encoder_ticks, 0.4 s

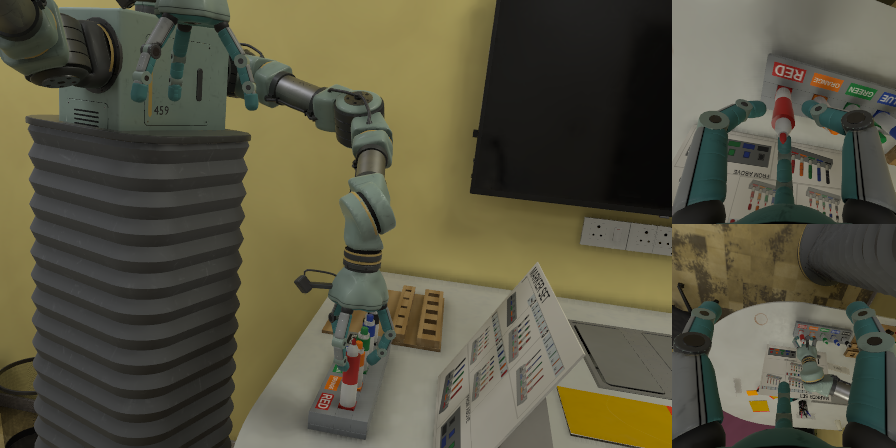R joints 113 52 -80 119 -114 135 112, 377 -244 516, 0 0 -100, 0 100 0, 142, tips 0 -82 147, 71 41 147, -71 41 147. L joints 81 -2 -119 59 -103 72 -164, 544 -29 124, 0 0 -100, -90 43 0, 47, tips 0 32 147, 27 -16 147, -27 -15 147. Torso joints 488. Base. Camera 957 -818 534, -50 84 -21, 85 52 9
3330,2636,1138,3407,753,3586,3328,142,0,-82,147,71,41,147,-71,41,147,2972,2021,699,2719,877,2869,185,47,0,32,147,27,-16,147,-27,-15,147,488,0,0,2048

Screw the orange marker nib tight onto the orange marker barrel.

3330,2636,1138,3408,754,3586,3328,142,0,-82,147,71,41,147,-71,41,147,3028,2049,710,2794,881,2897,258,47,0,32,147,27,-17,147,-27,-16,146,488,0,0,2048
